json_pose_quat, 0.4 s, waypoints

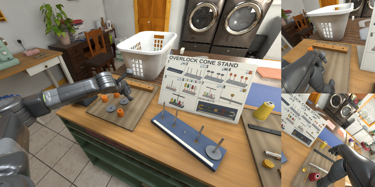R 469 -314 1115, 0 0 -100, 100 0 0, 96, tips 15 -12 123, 21 106 124, 4 106 125, -13 107 122, -28 104 102. L 559 320 907, 28 -38 -88, -80 -60 1, 38, tips 15 -10 114, 15 -83 115, 6 -43 74, -10 -40 66, -22 -39 60. Base. Head 25 35. Camera 117 38 1338, 69 35 -63, 43 -90 -4
{"right": {"position": [0.469, -0.314, 1.115], "rotation": [0.000, 0.707, 0.707, 0.001], "gripper": 0.096, "thumb": [0.015, -0.012, 0.123], "index": [0.021, 0.106, 0.124], "middle": [0.004, 0.106, 0.125], "ring": [-0.013, 0.107, 0.122], "little": [-0.028, 0.104, 0.102]}, "left": {"position": [0.559, 0.320, 0.907], "rotation": [0.110, 0.869, -0.432, 0.215], "gripper": 0.038, "thumb": [0.015, -0.010, 0.114], "index": [0.015, -0.083, 0.115], "middle": [0.006, -0.043, 0.074], "ring": [-0.010, -0.040, 0.066], "little": [-0.022, -0.039, 0.060]}, "base": [0.000, 0.000, 0.000], "head": [0.442, 0.604]}

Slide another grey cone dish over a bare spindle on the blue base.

{"left": {"position": [0.578, 0.391, 0.850], "rotation": [0.102, 0.878, -0.412, 0.220], "ring": [-0.010, -0.040, 0.065], "little": [-0.021, -0.039, 0.060]}}
